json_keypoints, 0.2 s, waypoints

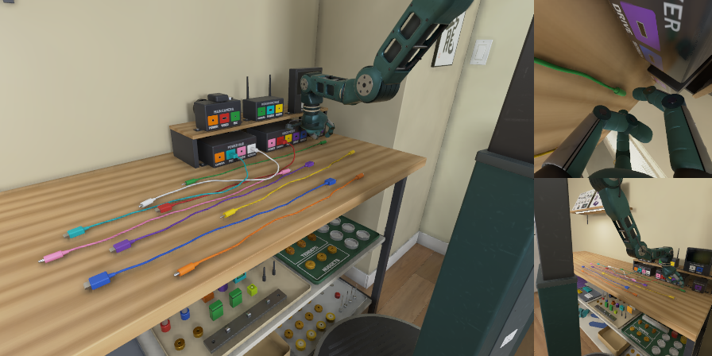R 587 -72 37, 37 -61 -71, 36 -61 71, 37, tips 0 29 107, 22 13 152, -22 13 152. Base. Camera -311 623 370, 81 -41 -42, -45 -89 1
{"arm": {"points": [543.4, 1.1, 121.7, 577.1, -54.2, 16.7, 597.6, -88.9, 57.1], "thumb": [0.0, 29.2, 106.6], "index": [22.0, 12.7, 152.5], "middle": [-22.4, 13.0, 152.2]}, "base": [0.0, 0.0, 0.000]}

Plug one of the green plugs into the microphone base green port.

{"arm": {"points": [544.4, -3.1, 109.7, 578.1, -58.2, 4.5, 598.9, -93.1, 45.2], "thumb": [0.0, 29.2, 105.9], "index": [21.8, 12.9, 152.5], "middle": [-22.3, 13.0, 152.2]}, "base": [0.2, 0.0, 0.000]}
